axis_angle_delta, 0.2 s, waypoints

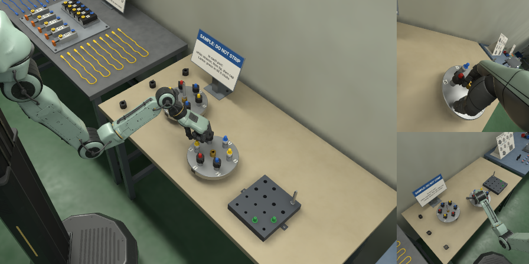R 643 117 979, 1 0 -100, 94 -35 1, 29, tips 20 24 149, 20 90 150, 8 52 89, -13 48 79. Base. Camera 502 -1016 2328, 8 65 -75, 99 -13 0

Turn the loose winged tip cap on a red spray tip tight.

position: -0.8 2.2 0.0; rotation: -0.28 0.62 -0.73 1.1; gripper: 2.8; thumb: 0.0 -0.1 0.0; index: 0.0 -0.3 0.0; middle: 0.0 0.0 0.0; ring: 0.0 0.0 -0.1
base: 0.0 0.0 0.0
